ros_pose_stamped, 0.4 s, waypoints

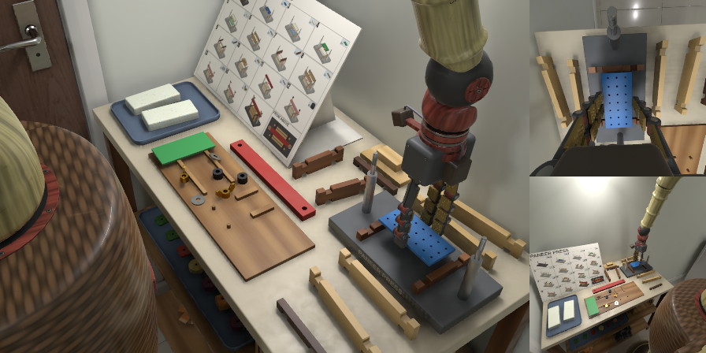R 625 -41 80, -1 0 -100, -99 -14 1, 56. Camera 140 -510 732, 32 69 -66, 91 -42 0
pose: {position: {x: 0.6250, y: -0.0409, z: 0.0800}, orientation: {x: 0.755, y: -0.656, z: -0.003, w: 0.004}}
gripper: {position: 0.0559}

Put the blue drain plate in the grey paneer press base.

pose: {position: {x: 0.6250, y: -0.0406, z: 0.0760}, orientation: {x: 0.755, y: -0.656, z: -0.002, w: 0.003}}
gripper: {position: 0.0493}
